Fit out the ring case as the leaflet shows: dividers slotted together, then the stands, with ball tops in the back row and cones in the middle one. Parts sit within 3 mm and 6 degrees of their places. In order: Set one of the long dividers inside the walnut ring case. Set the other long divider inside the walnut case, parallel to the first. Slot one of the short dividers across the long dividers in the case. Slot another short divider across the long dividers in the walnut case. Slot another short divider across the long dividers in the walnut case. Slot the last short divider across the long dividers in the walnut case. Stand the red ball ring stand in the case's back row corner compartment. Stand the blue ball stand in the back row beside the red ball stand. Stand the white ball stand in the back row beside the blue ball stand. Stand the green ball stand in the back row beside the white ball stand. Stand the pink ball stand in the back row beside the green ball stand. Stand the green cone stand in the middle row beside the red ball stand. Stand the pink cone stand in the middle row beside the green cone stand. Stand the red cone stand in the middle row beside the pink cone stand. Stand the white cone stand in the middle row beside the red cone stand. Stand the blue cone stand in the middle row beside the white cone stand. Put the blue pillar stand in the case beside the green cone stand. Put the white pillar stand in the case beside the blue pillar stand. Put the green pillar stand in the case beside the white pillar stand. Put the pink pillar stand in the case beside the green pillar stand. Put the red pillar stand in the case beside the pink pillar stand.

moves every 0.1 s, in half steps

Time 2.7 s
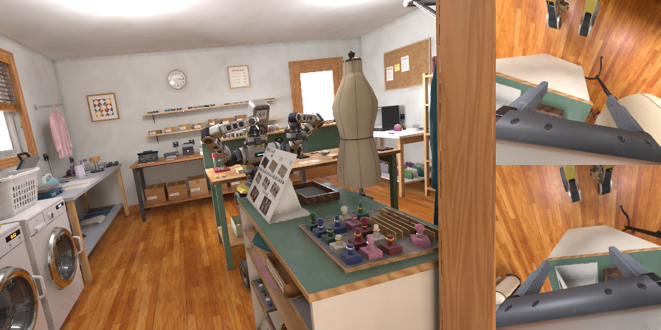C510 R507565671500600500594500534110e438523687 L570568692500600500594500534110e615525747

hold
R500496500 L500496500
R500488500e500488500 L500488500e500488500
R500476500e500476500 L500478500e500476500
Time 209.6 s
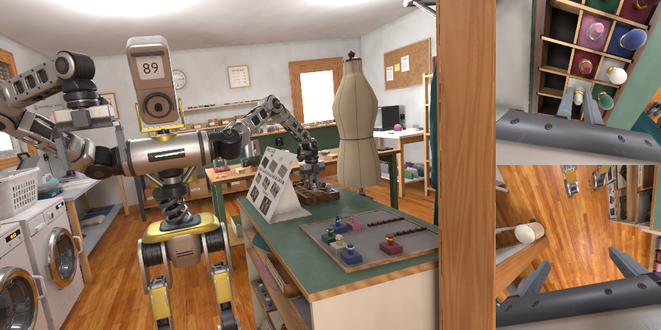C510 R410517415500600500597500523110e344478439 L570599595501600500597499524019e525494568

L500510498
L500510500
hold
hold
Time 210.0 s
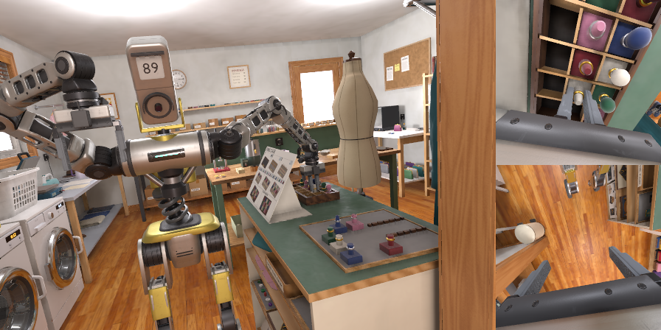C510 R410517415500600500597500523110e344478439 L570601595502600500597499524019e525495568

hold
hold
L500502498500500500511
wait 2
L500500502
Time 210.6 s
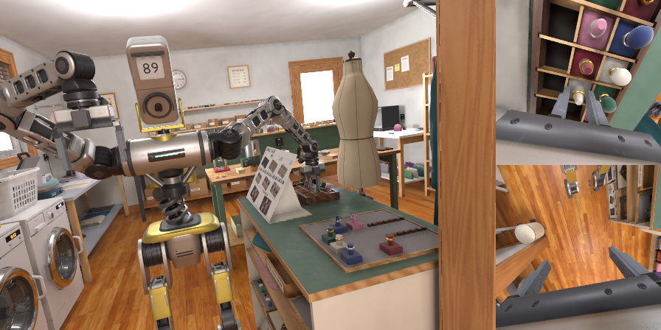C510 R410517415500600500597500523110e344478439 L570601594501600500597499524030e525495568

L500488502
L500468500
L500448490
L502432472e481448481
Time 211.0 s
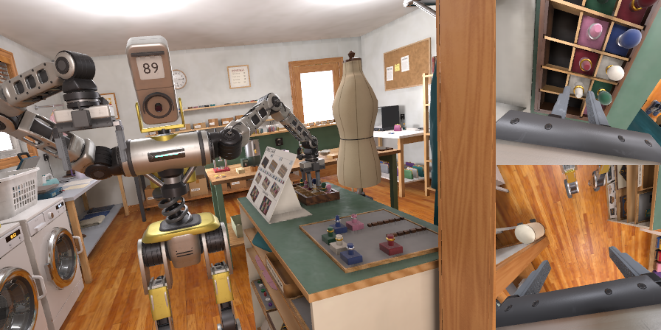C510 R410517415500600500597500523110e344478439 L570594594502600500597499524030e524491566

L505438446500504500500
L507462418500506500500
L508484398500508500500
L509496394500508502500
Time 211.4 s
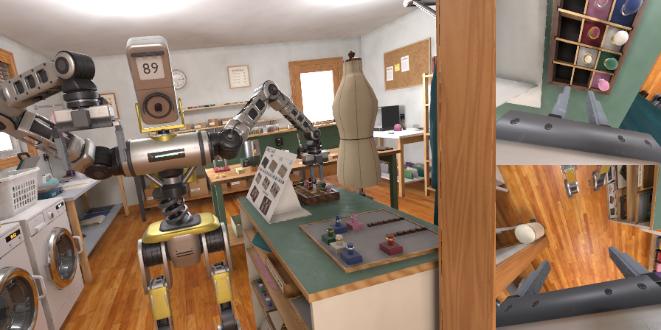C510 R410517415500600500597500523110e344478439 L571585577502600500598498520030e523479557

L509500394498508502500
L509502394498510500500
L509500396500510500500e515484454
L509500394500510502500e515486454
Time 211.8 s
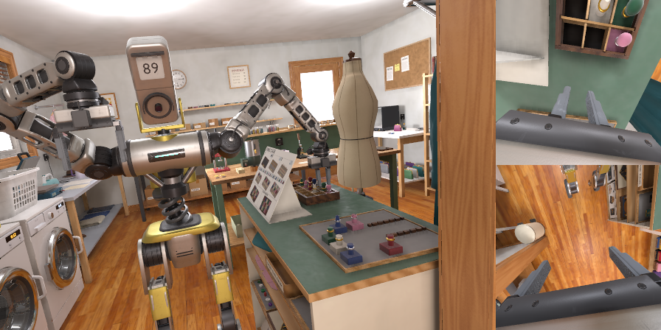C510 R410517415500600500597500523110e344478439 L573585553501600500599499513030e527474546

L509500394500510500500
L507502396500510500500
L507500396498510502500
L509500394498510502500
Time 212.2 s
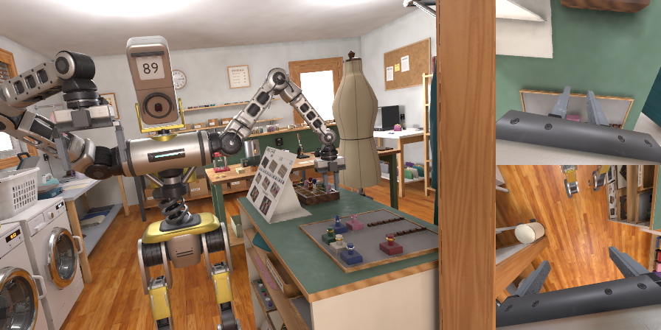C510 R410517415500600500597500523110e344478439 L575585530501600500600499506030e531472533

L509500394500510500500
L509500394500508500500
L505500395498508500500e512504451
L496500396498510500500e510504453
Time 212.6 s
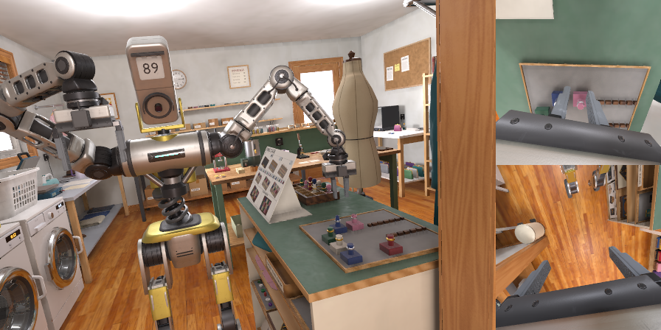C510 R410517415500600500597500523110e344478439 L576585506500600501600500499030e534473520

L478502407500508500500e500498451
L451506429500506500500e489490456
L448516457e489492466
L468528483
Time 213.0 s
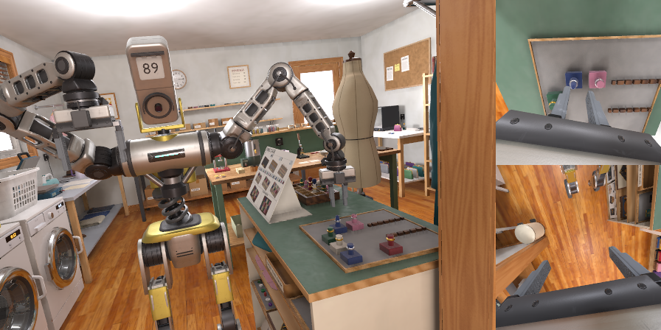C510 R410517415500600500597500523110e344478439 L568587491501600501600500494030e533472510

L488528496
L498516498
hold
hold
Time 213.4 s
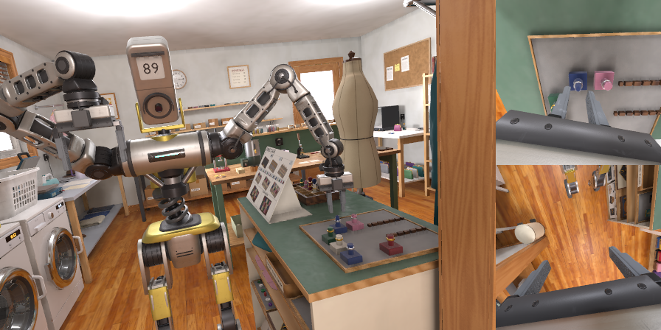C510 R410517415500600500597500523110e344478439 L566591490500600500600500494030e535473508

hold
hold
hold
L500512500
L500526500500502500500
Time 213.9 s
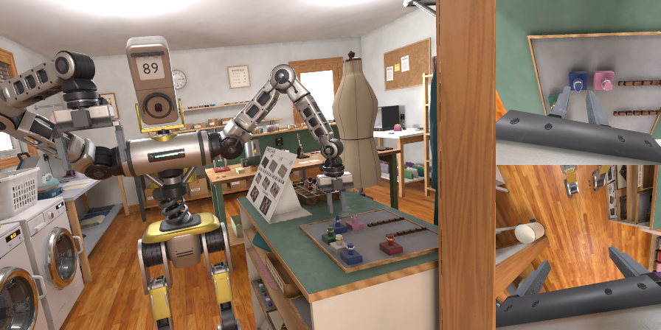C510 R410517415500600500597500523110e344478439 L566592490500600500600500494030e535474508

L502540500
L502544500
L500534500
L500522500
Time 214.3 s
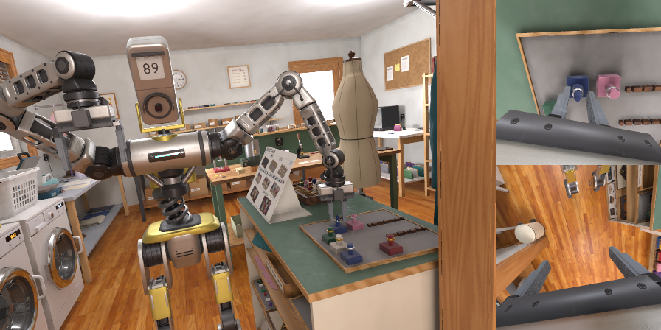C510 R410517415500600500597500523110e344478439 L566600490500600500600500493030e540480506

hold
L500502500
hold
hold
L500500500500500500470
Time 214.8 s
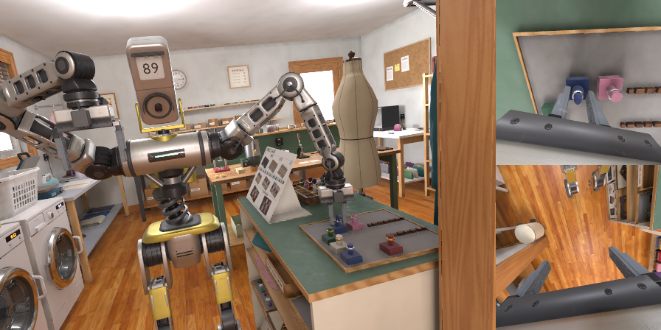C510 R410517415500600500597500523110e344478439 L566601490500600500600500493030e540481505

hold
hold
hold
L500490500
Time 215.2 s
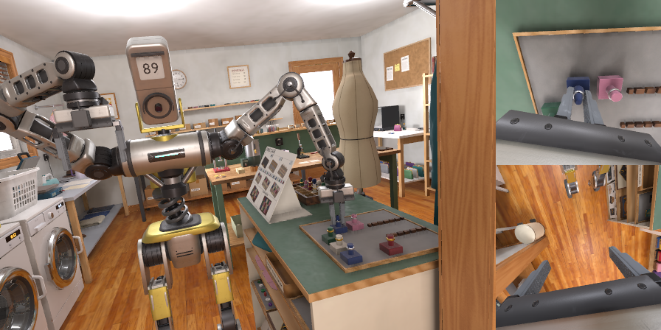C510 R410517415500600500597500523110e344478439 L566601490500600500600500493019e540481505

L500470500
L500444500
L502418500
L517414507
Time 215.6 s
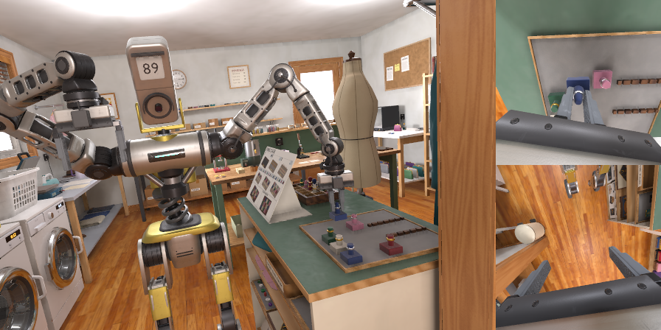C510 R410517415500600500597500523110e344478439 L567587490501600500600499493019e534473508

L544428517
L552456543
L538484577
L519498598500498500500
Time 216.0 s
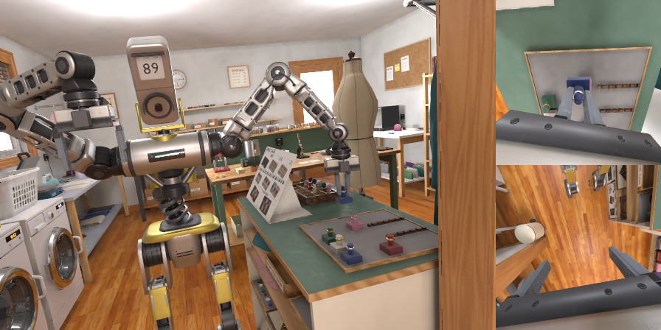C510 R410517415500600500597500523110e344478439 L576579502500600500600500493019e532470518

L506500604
L497500605e486500563
L495500605e484500562
L493500604502498500500e483502556
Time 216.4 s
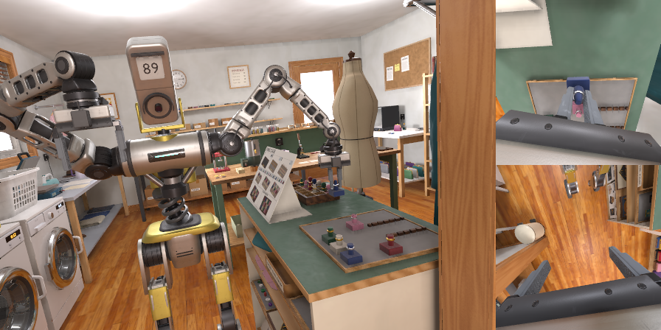C510 R410517415500600500597500523110e344478439 L576579526500600500600500494019e529470533

L493500604
L493500604
L495498605500498500500
L495498607
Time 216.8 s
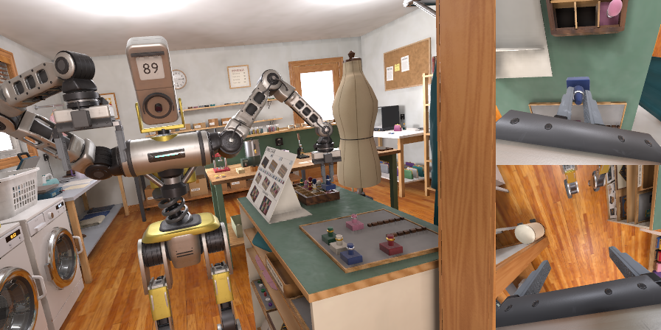C510 R410517415500600500597500523110e344478439 L575579549500600499600500496019e525472545

L493500606
L493502604502498498500
L494506602
L495522594e492536551
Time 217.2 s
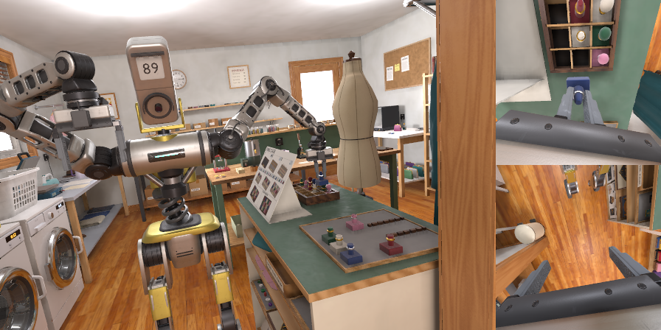C510 R410517415500600500597500523110e344478439 L573580572500600500600500496019e521476556

L495544582
L497554556
L500550524
L501534504
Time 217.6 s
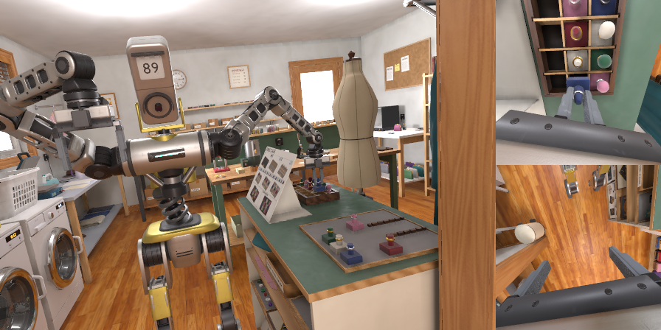C510 R410517415500600500597500523110e344478439 L573591582500600500600500496019e523486563

hold
L500502500500498500500
hold
hold
hold
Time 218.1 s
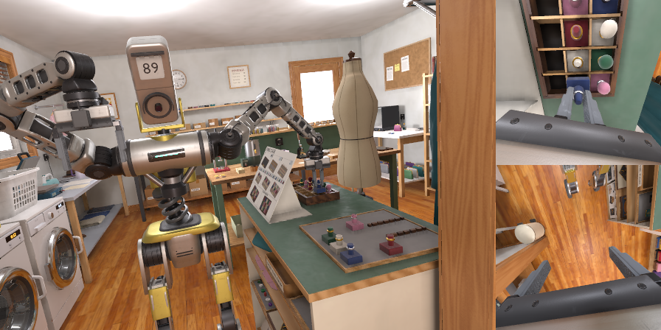C510 R410517415500600500597500523110e344478439 L573592582500600500600500497019e524487564

L500500500
L500502502500498500500
L499504504500496500500
L500504502
L500506500
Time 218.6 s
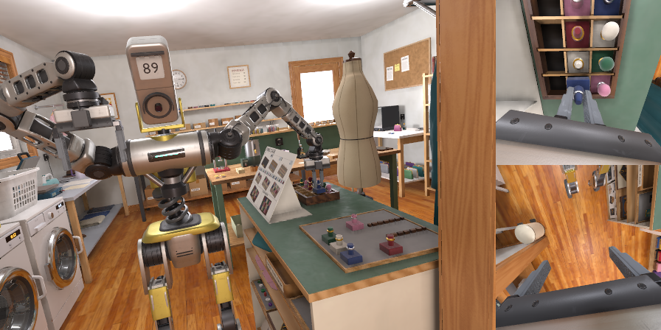C510 R410517415500600500597500523110e344478439 L573593583500600500600500499019e524487564

L500510500
L500510500
L500510500
L500510500
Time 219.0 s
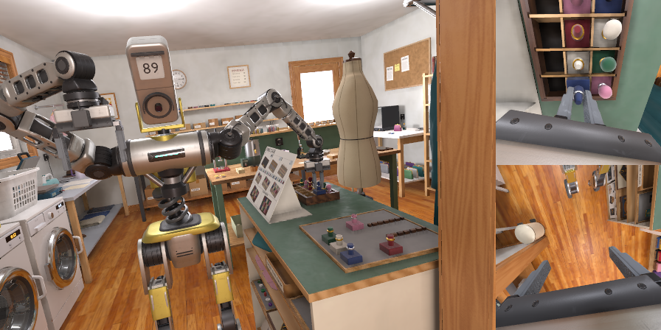C510 R410517415500600500597500523110e344478439 L573595583500600500600500499019e525489564

L500510500
L500510500
L500510500
L500512500
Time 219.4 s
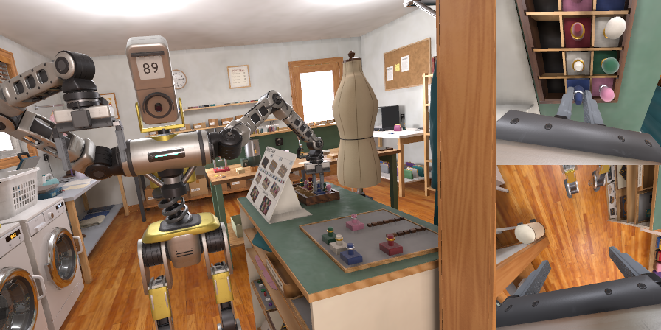C510 R410517415500600500597500523110e344478439 L573597583500600500600500499019e526490564

L500512500
L500510500
L500510500
L500508500
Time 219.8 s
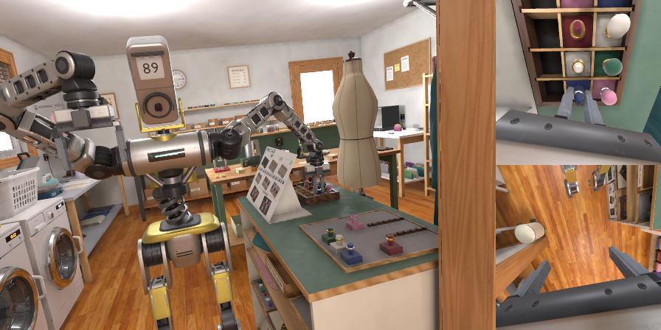C510 R410517415500600500597500523110e344478439 L573600583500600500600500499019e527492564

L500508500
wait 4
L500502500
hold
hold
L500504500500500498511
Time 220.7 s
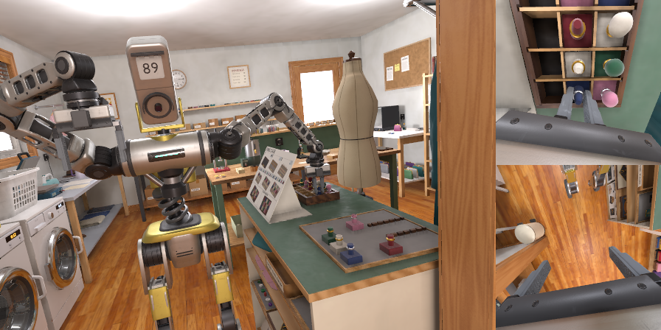C510 R410517415500600500597500523110e344478439 L573601583500600500600500499019e527493564

hold
hold
L500500500
L498488500
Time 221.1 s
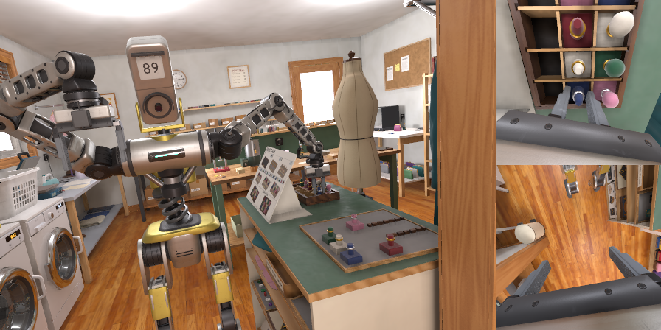C510 R410517415500600500597500523110e344478439 L573601583501600500600499499030e527493565

L498466500
L502446490
L504432472498502500500
L507440444498504502500
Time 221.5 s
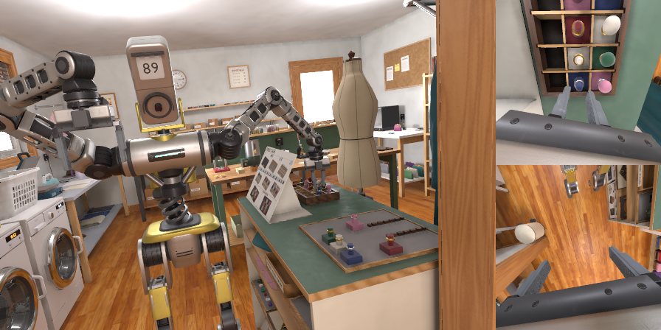C510 R410517415500600500597500523110e344477439 L573590580501600500600499498030e524485562

L509462416496506501500e497464469
L512486399494508501500e505476470
L512496397494510501500e513484470
L511500394492512501500
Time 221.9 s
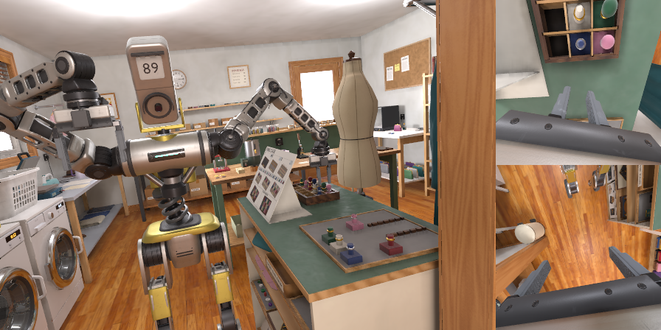C510 R410517415500600500597500523110e344477439 L575585559500600497600499492030e525478554

L511500394492512501500
L513500395492514501500
L513500395492514501500
L511500394491512503500
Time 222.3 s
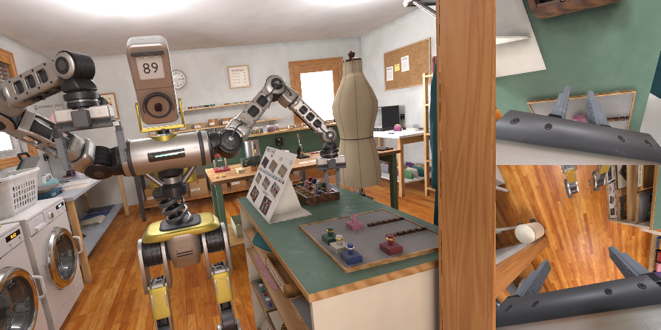C510 R410517415500600500597500523110e344477439 L578585536499600491598499482030e530477547

L511500394491512503500e522510477
L511500394492514501500
L512500397492514501500
L512500397491512503500
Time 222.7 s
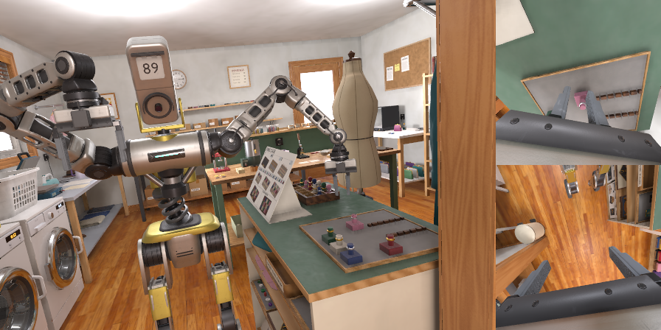C510 R410517415500600500597500523110e344478439 L580585512496599486596500472030e535480540

L511500394491512503500
L510500396491514503500
L510498396491514503500
L511498394491512503500
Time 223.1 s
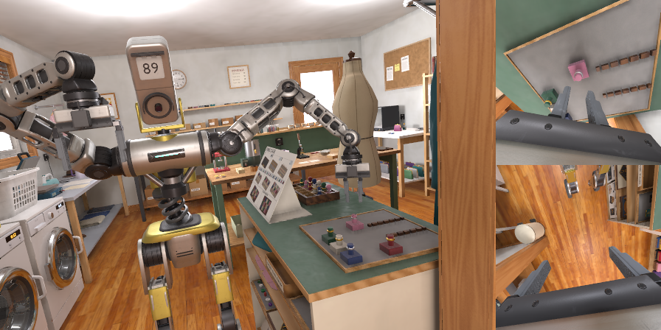C510 R410517415500600500597500523110e344478439 L582585489492598480593500463030e542485532

L511500394491512503500
L509500396491512503500
L507500396493514503500e530552464
L501498395493514503500
